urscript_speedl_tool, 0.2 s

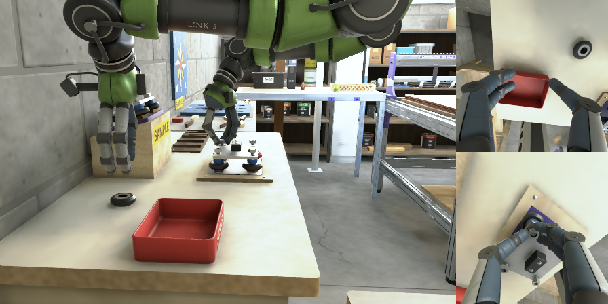R -19 221 1044, 1 100 1, 80 -1 60, 9, tips 0 -14 145, 12 12 145, -12 14 146. L -167 160 610, 0 100 0, 0 0 100, 54, tips 0 36 145, 12 -35 146, -12 -35 146. Base. Camera 291, 0 24 97, 100 0 0

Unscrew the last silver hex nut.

speedl(in_tool([-0.006, 0.002, -0.002, 0.00, 0.02, -2.05]), a=5) # right
rq_move(255) # right
set_thumb([0.000, 0.017, -0.007]) # right
set_index([0.000, -0.014, -0.005]) # right
set_middle([0.000, -0.014, -0.006]) # right
speedl(in_tool([0.000, 0.000, 0.000, 0.00, 0.00, 0.00]), a=5) # left
rq_move(146) # left
set_thumb([0.000, 0.000, 0.000]) # left
set_index([0.000, 0.000, 0.000]) # left
set_middle([0.000, 0.000, 0.000]) # left
set_base([0.000, 0.000, 0.00])
